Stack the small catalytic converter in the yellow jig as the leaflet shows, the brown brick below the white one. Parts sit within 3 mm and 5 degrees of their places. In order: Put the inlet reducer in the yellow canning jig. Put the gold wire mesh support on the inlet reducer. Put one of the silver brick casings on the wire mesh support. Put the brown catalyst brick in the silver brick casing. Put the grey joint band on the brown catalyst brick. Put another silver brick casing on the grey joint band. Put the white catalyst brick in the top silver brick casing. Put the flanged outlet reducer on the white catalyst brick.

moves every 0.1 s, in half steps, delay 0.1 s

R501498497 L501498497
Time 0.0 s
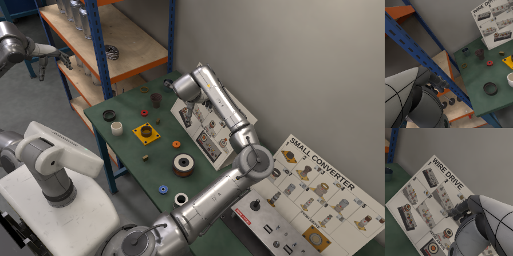C549 R523703449500600500563500578104t509490633i525612635m507613635r489613631e560666361 L376692480500600500437500422104t509510633i525388635m506387635r489387631e309698418

R500496496 L500494496
R500488496e499490503 L500486496e501488502
R501476497e499478503 L501476497e500476500
R501466497e497468504 L501466497e500464500
R500458496e497462504 L500456496e501458502
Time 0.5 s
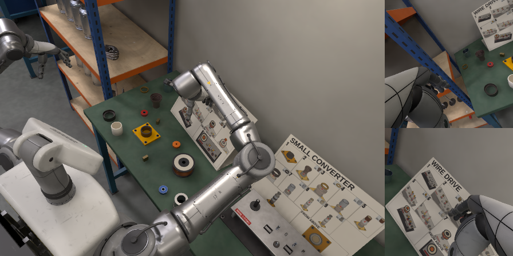C549 R523699450500600500563500578104t509490633i525612635m507613635r489613631e560663361 L376688481500600500437500422104t509510633i525388635m506387635r489387631e309696418

R500448496e496454502 L500446496e502450504
R501442497e496452502 L500442496e501448506
R501452497e496460502 L500452496e502456504
R501462497e499464503 L501462497e500462500
R501458497e499460503 L501458497e500458500
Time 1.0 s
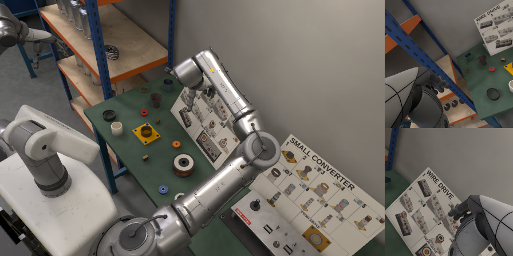C549 R523686449500600500563500578104t509490633i525612635m507613635r489613631e560652361 L376675480500600500437500422104t509510633i525388635m506387635r489387631e309684419

R500454496e499458503 L501454497e500456500
R500452496e497456504 L500452496e501452502
R500454496e497456504 L500452496e501454502
R501454497e497456504 L500454496e501454502
R501456497e497458504 L501456497e500456500
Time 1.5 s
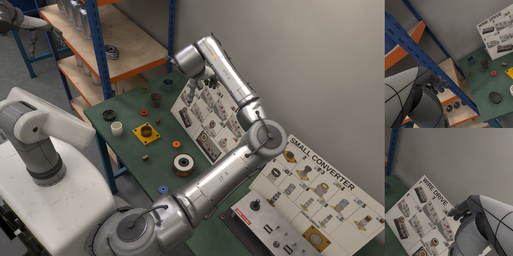C549 R523673449500600500563500578104t509490633i525612635m507613635r489613631e560637361 L376662480500600500437500422104t509510633i525388635m506387635r489387631e309669419

R501454497e497458504 L501454497e500454500
R500452496e497456504 L500452496e501452502
R500452496e497456504 L500452496e501452502
R500454496e497456504 L500452496e501454502
R500454496e497456504 L500452496e501452502
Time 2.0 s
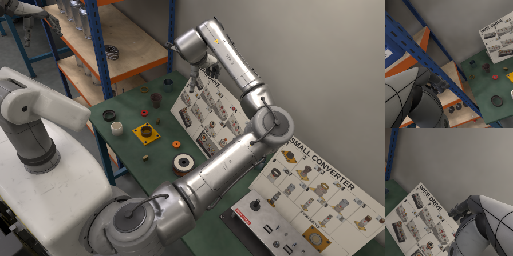C549 R523661449500600500563500578104t509490633i525612635m507613635r489613631e560625361 L376649480500600500437500422104t509510633i525388635m506387635r489387631e309657419

R501456497e499458503 L501456497e500454500
R501464497e499464503 L503464496e499460498
R500476496e499474503 L502476495e499472498
R500488496 L500486496e500486500
hold
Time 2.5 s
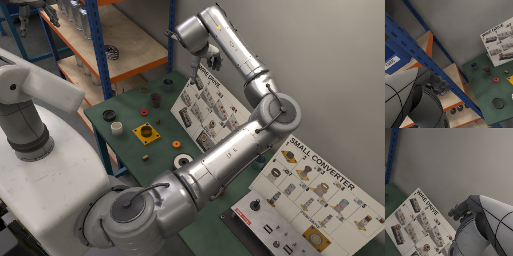C549 R523653449500600500563500578104t509490633i525612635m507613635r489613631e560616361 L376642480500600500437500422104t509510633i525388635m506387635r489387631e309649418

R501496497
hold
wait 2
E491500
E470500
E451500
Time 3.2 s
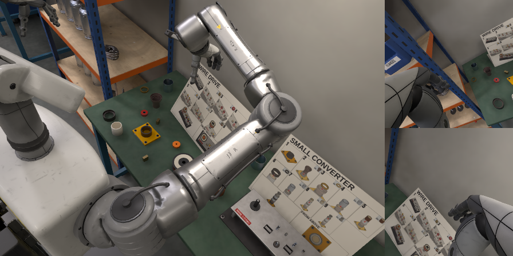C549 R523653449500600500563500578104t509490633i525612635m507613635r489613631e560616361 L376642480500600500437500422104t509510633i525388635m506387635r489387631e309649418

E446500
E462500
hold
hold
hold
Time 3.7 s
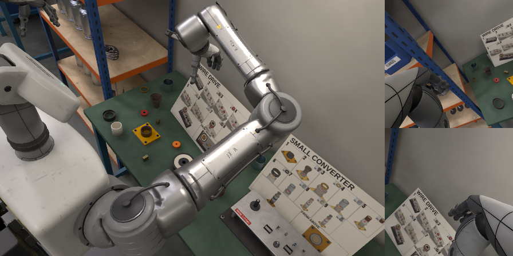C549 R523653450500600500563500578104t509490633i525612635m507613635r489613631e560616361 L376642480500600500437500422104t509510633i525388635m506387635r489387631e309649418

hold
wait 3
Lr500503500
Lr499526500
Li501500500r499558482
Lr500563454
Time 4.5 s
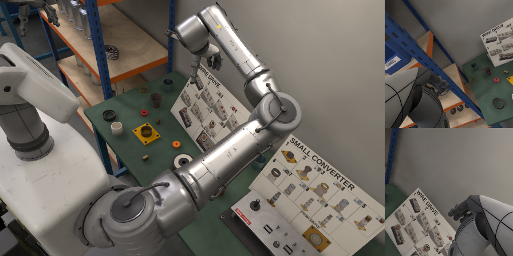C549 R523653450500600500563500578104t509490633i525612635m507613635r489613631e560616361 L376642480500600500437500422104t509510633i525388635m506387635r488404632e309649418

Lr501539446
Lr502513463
hold
Lr501500493
R503496494 L504500499t501496501i500503501m500502500
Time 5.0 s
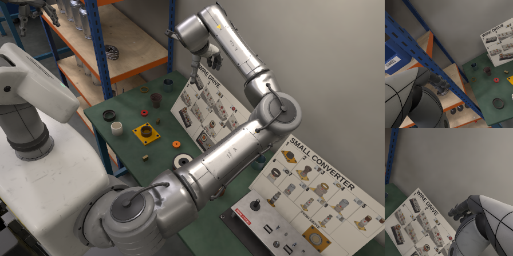C549 R523653450500600500563500578104t509490633i525612635m507613635r489613631e560616361 L376642480500600500437500422104t509510633i526388635m506387635r489457576e309649418

R515486484 L518512505t501493501i500506501m500506500
R528474472 L535524514t502490500i500509500m500509500
R546460458 L555538525t502490500i500510500m500510500
R559450449 L569550532t502490500i500509499m500510500
R566446445 L578556535t502490500i500510500m500511500
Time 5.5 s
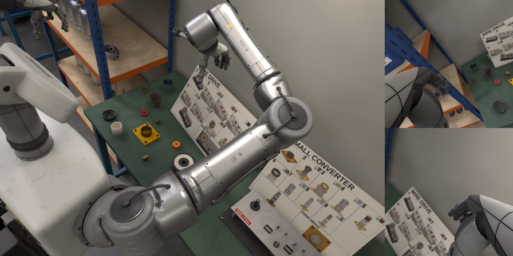C549 R531646443500600500563500578104t509490633i525612635m507613635r489613631e564614355 L385649486500600499437499422083t511498634i526399636m506398635r490456571e310647421

R565444444 L579560534t501496500i500504500m500505500
R564444445 L578562532503502497500t501496500i500504500m500505500
R564442445 L578562532t500496500
R565444444e521488443 L576562531503502497500t501484499i499508500m500508499r500500498
R564446445e518490446 L576562528503502497500t500499500i500502500m500502500r499500500
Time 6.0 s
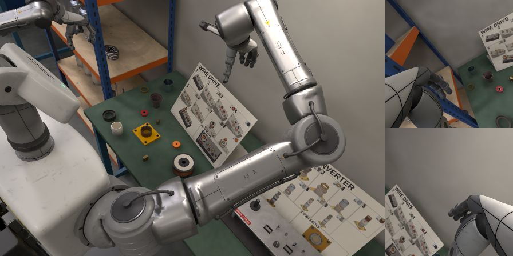C549 R549632429500600500563500578104t509490633i525612635m507613635r489613631e572608337 L407666496499600499436498423065t512489634i526408635m506408635r490456571e316636430

R555454453e514490455 L571560525503502497500e544462546
R544462460 L567556523503502497500t499508500r500500501e547526552
R533472470e503500489 L570560523e554590556
R521480481500500500500e504494483 L575564524503502497500
R511488488 L580568522503504497500
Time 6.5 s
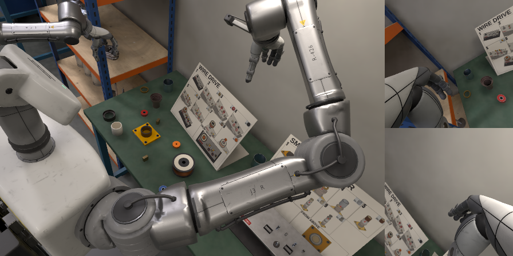C549 R562621419500600500563500578104t509490633i525612635m507613635r489613631e576605325 L428685504499600499435499424064t512489634i526409635m506409635r489456571e331641446

L580570517
L580568514501502499500
R502498496 L579568512501502499500
L577572511503502500500
L577574511504502499500
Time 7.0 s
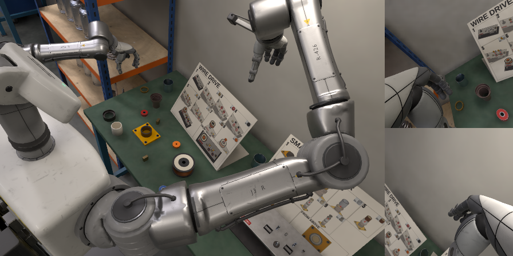C549 R562621418500600500563500578104t509490633i525612635m507613635r489613631e576604324 L449705509499600499433499426064t512490634i526409635m506409635r489456571e351663454

R499498496 L577574508503502497500
L575574505501502499500
L572578502
L569578502
L559576500
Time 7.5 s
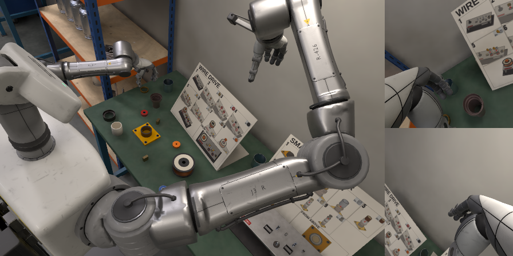C549 R562621418500600500563500578104t509490633i525612635m507613635r489613631e576604324 L467724511500600499432499427064t512490634i526409635m506409635r489456571e367676455

L550568498
L533554497
L516536497
L506520495
L500506497
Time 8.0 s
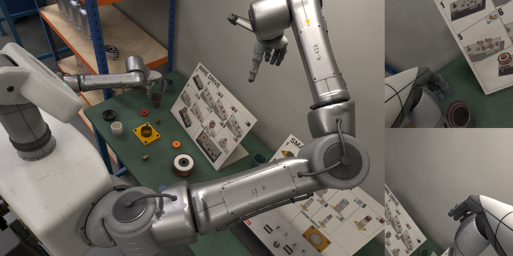C549 R562621418500600500563500578104t509490633i525612635m507613635r489613631e576604323 L477739512500600500432499427064t512490634i526409635m506409635r489456571e380686453

hold
hold
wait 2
R499498496
R497496494 L499496496
hold
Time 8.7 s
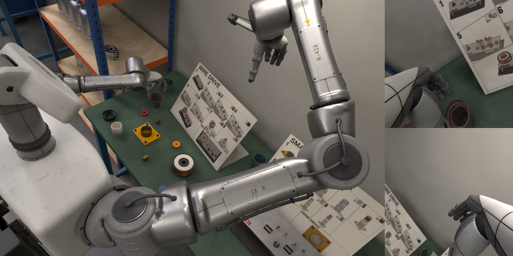C549 R562620418500600500563500578104t509490633i525612635m507613635r489613631e576604323 L477739512500600500432500427064t512490634i526409635m506409635r489456571e380687452

hold
hold
L500512500
L500528500
L500530497
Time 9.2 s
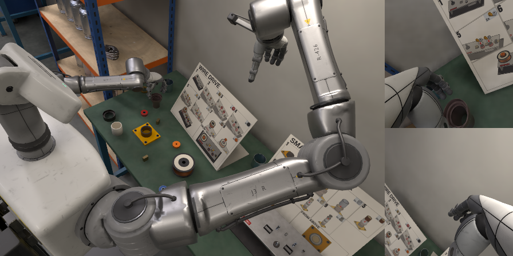C549 R562620418500600500563500578104t509490633i525612635m507613635r489613631e576604323 L477741512500600500432500427064t512490634i526409635m506409635r489456571e380687452

L499520499
L499508499
hold
hold
Lt500497500i500502500m500502500
Lt501494500i500505500m500505500
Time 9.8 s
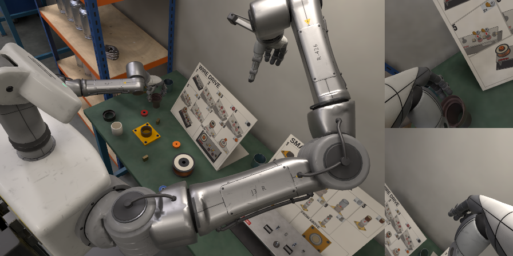C549 R562620418500600500563500578104t509490633i525612635m507613635r489613631e576604323 L477745512500600500432500427064t512489634i526410635m506409635r489456571e381689451

hold
Lt500499500i500505500m500505500
Lt500501500i500505500m500501500
Lt500496500i500501500m500501500
Lt501488499i500503499m500503499r500500498
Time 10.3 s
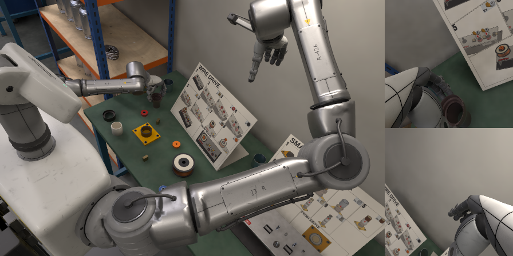C549 R562620418500600500563500578104t509490633i525612635m507613635r489613631e576604323 L477745512500600500432500427057t512488634i526415636m506414635r489456571e381690451

Lt501481498i499505499m500507498r500500497
Lt501481498i499508499m500508498r500500497
L499486499t501482498i499510499m500510498r500500497
L499472496t501482498r500500497
L498448486t501482497r500500497
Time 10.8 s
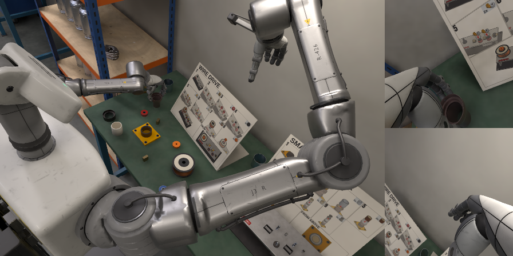C549 R562620418500600500563500578104t509490633i525612635m507613635r489613631e576604323 L477743511500600500432500427054t513485634i526415635m506415635r489456567e380689451

L496426471t501482497i499509499r500500497e482472516
L491422449t501482497r500499497e473474511
L488432424t501482497r500499497e469486501
L485450406t501482497r500499497e469498493
L485464397t501482497r500499498
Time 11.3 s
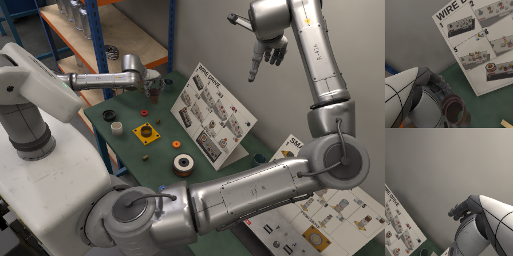C549 R562620418500600500563500578104t509490633i525612635m507613635r489613631e576604323 L475726496501600501432501427054t513485634i526415635m506415635r489455562e371685452

L484480396t501482497
L484494396t501482497r500498499
L484510396t501482498
L485522400t501482498
L488532422t501482498
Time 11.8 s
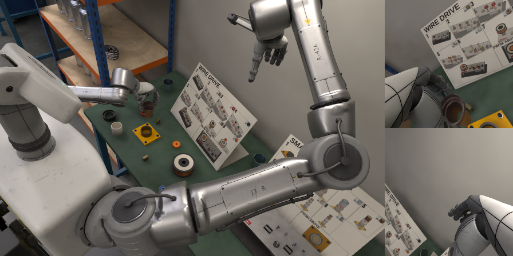C549 R562620418500600500563500578104t509490633i525612635m507613635r489613631e576604323 L470726469501600501432501427054t513485634i526415635m506415635r489453560e365692445

L493538450t501482497
L496534474t501482497
L498524489t501482497
L499512496t501482497
Lt501482497
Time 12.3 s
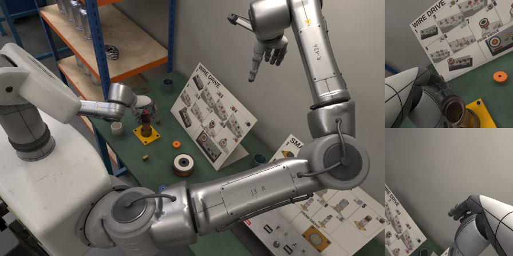C549 R562620418500600500563500578104t509490633i525612635m507613635r489613631e576604323 L470734462500600500432500427054t513485634i526415635m506415635r489453560e364697440

Lt501482497
Lt501482497
L497498497t501482497
L499504496t501482497
L499508496t501482498e501498501
L499512496t501482498
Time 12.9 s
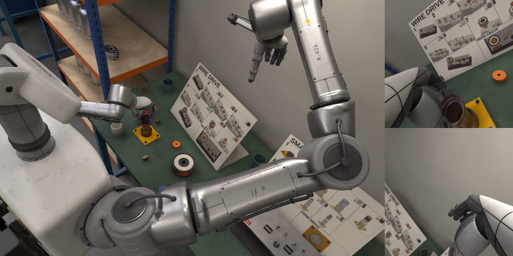C549 R562620418500600500563500578104t509490633i525612635m507613635r489613631e576604323 L469735462500600500432500427054t513485634i526415635m506415635r489453560e364697440

L499514499t501482497
L499522499t501482497
L499526499t501482497
L499522499t501482497
L499514496t501482497
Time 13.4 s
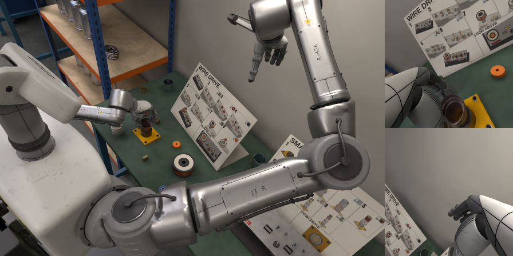C549 R562620418500600500563500578104t509490633i525612635m507613635r489613631e576604323 L469742462500600500432500427054t513485634i526415635m506415635r489453560e363699437

L499506496t501482497
Lt501482497
Lt501482498
Lt501482498
L499498499t501486499i499507500m500507499
Lt500495500i500502500m500502500
Lt500500499i500499500m500499500
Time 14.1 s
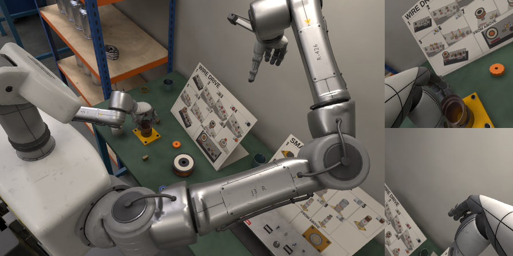C549 R562620418500600500563500578104t509490633i525612635m507613635r489613631e576604323 L469743462500600500432500427054t513485634i526415635m506415635r489453560e363700437

Lt500501500
Li500499500m500499500
Lt500501500i500499500m500499500
Lt500502500i500497500m500497500
Lt499505500i500494500m500494500r500501503
Lt499504500m500495500r500503506
Lt500502500i499497500r500503507
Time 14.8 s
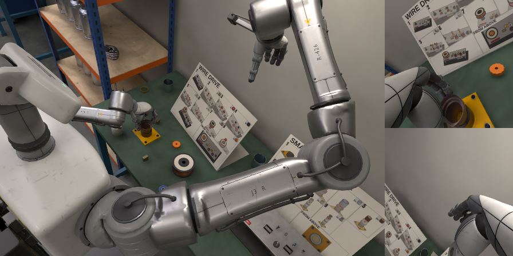C549 R562620418500600500563500578104t509490633i525612635m507613635r489613631e576604323 L469743461500600500432500427065t512490634i526409635m506409635r489454562e363700437

L499496499r500502507
L499484499
L500470500r500500503
L497462511
L492462526r500500501
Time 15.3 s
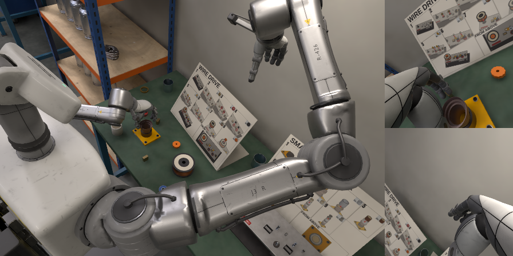C549 R562620418500600500563500578104t509490633i525612635m507613635r489613631e576604323 L469738463500600500432500427068t512491634i525407635m506407635r489456571e363698439

L485468554500498503500
L479476578500494503500
L477484591499492501500
L477490597497492503500e503462530
L477496597498490504500e508464530
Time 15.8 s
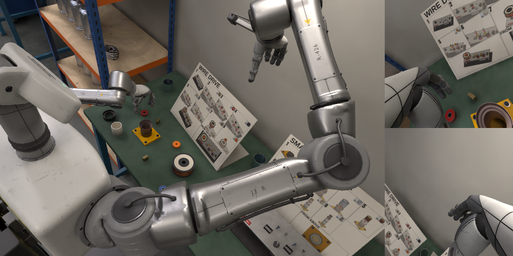C549 R562620418500600500563500578104t509490633i525612635m507613635r489613631e576604323 L465733481498600499435498424068t512491634i525407635m506407635r489456571e362690444

L477500597498490504500
L477506594498490504500
L476508592501490504500
L476514592501490504500
L476522592500490503500
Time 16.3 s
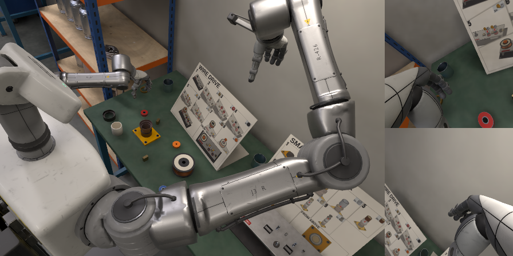C549 R562620418500600500563500578104t509490633i525612635m507613635r489613631e576604323 L458734508494600496443493418068t512491634i525407635m506407635r489456571e365683451

L477532588500492503500
L482540581
L484548563501498501500
L488550543
L493542522
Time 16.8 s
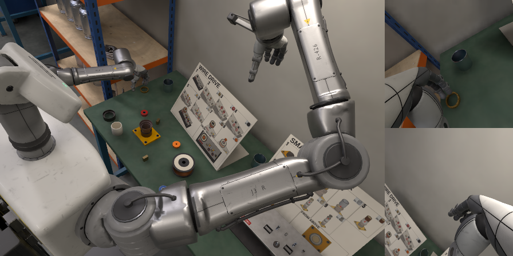C549 R562620418500600500563500578104t509490633i525612635m507613635r489613631e576604323 L453747531492599493447490416068t512491634i525407635m506407635r489456571e376682454

L497530506
L497516497
hold
hold
hold
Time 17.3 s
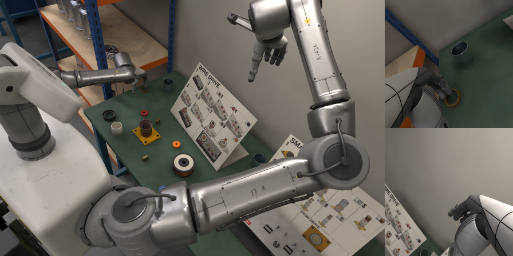C549 R562620418500600500563500578104t509490633i525612635m507613635r489613631e576604323 L452751532492600494447491416068t512491634i525407635m506407635r489456571e377684454

hold
L500512497
L500524497
L500524497
L500518497
L499512496
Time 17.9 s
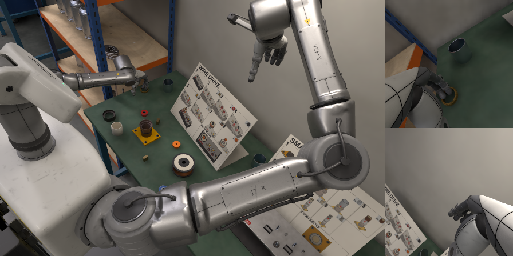C549 R562620418500600500563500578104t509490633i525612635m507613635r489613631e576604323 L453756532492600494447491416068t512491634i525407635m506407635r489456571e380686453

L499508496
hold
hold
hold
Lm500507500
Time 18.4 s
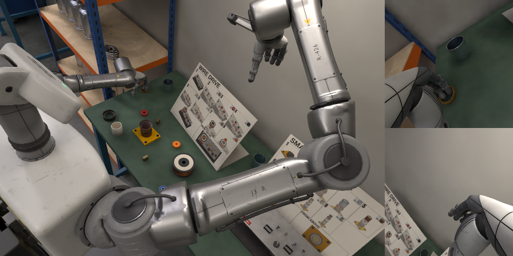C549 R562620418500600500563500578104t509490633i525612635m507613635r489613631e576604323 L452757532493600495447492416068t512491634i525407635m506407635r489456571e380687452

Lm501506501
Lm501506501
Lm500506500
Lm500507500
Lm499507499
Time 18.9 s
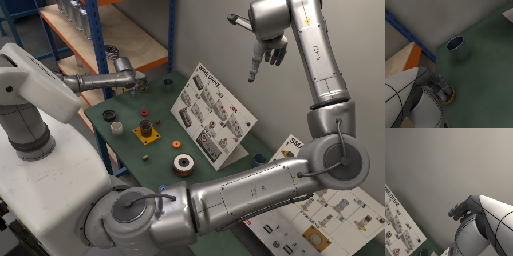C549 R562620418500600500563500578104t509490633i525612635m507613635r489613631e576604323 L452757532493600495447492416063t512491634i525408635m507416636r489456571e380687452

Lm500507500
Lm499507499
Lm499507499
Li501499500m499507499
Li501498500
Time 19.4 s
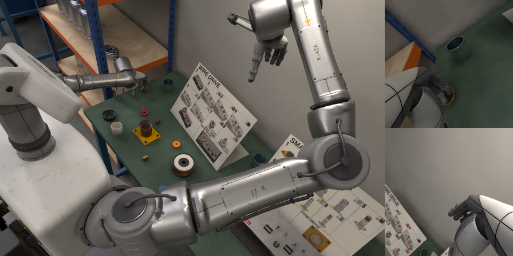C549 R562620418500600500563500578104t509490633i525612635m507613635r489613631e576604323 L453757532493600495447492416059t512491634i524409635m507422636r489456571e380687452

Lm500505499
hold
L499498496
L500494497m499504499
L500484497
L499470496m499503499
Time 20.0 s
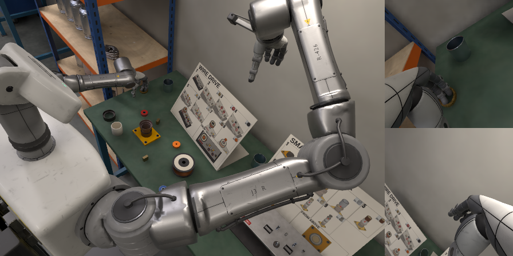C549 R562620418500600500563500578104t509490633i525612635m507613635r489613631e576604323 L452757532492600494447491416058t512491634i524410635m507423636r489456571e380687452

L501450483
L506432468e473476509
L513428443
L517436420500500500500
L519450405
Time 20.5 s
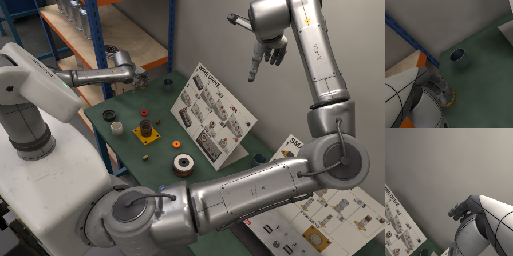C549 R562620418500600500563500578104t509490633i525612635m507613635r489613631e576604323 L454742523492600495447492416058t512491634i524410635m506423636r489456571e370683453

L519462399
L518470395
L518476395
L517480393
L515486392e501516489
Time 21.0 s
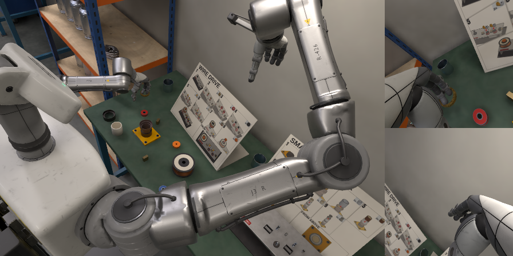C549 R562620418500600500563500578104t509490633i525612635m507613635r489613631e576604323 L459734498493600496447493416058t512491634i524410635m506423636r489456571e364685449

L517490390
L515494392
L514500393
L512506397
L510512410
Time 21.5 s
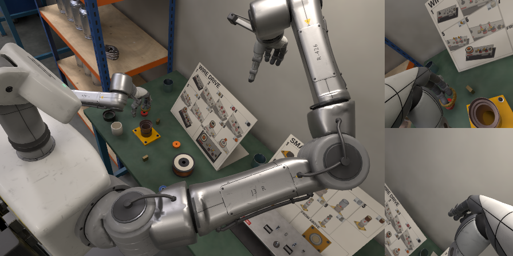C549 R562620418500600500563500578104t509490633i525612635m507613635r489613631e576604323 L463731470493600496447493416058t512491634i524410635m506423636r489456571e365692444

L508516431
L503518459
L501518480
Lm500503500
hold
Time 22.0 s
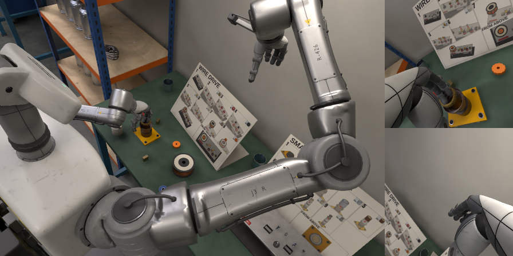C549 R562620418500600500563500578104t509490633i525612635m507613635r489613631e576604323 L465736454492600495447492416058t512491634i524410635m506423636r489456571e367700439

hold
hold
L500504497
L500510497
L499512499m499503499
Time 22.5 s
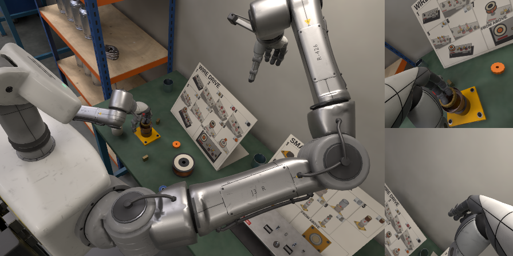C549 R562620418500600500563500578104t509490633i525612635m507613635r489613631e576604323 L465737454492600495447491416058t512491634i525410635m507423637r489456571e367700439

L497514500
L499516499e500500500
L500518497
L499516499
L497512497
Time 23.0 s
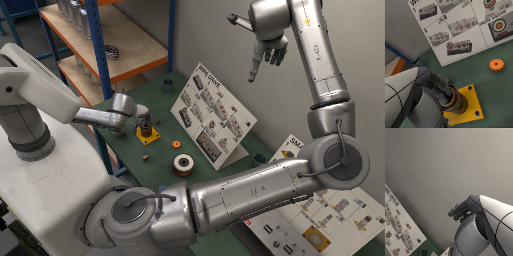C549 R562620418500600500563500578104t509490633i525612635m507613635r489613631e576604323 L465741454492600495447491416058t512491634i524410635m506423637r489456571e367701438

hold
Li502495500
hold
hold
Li500506500m500494500
Li501508500m499494500
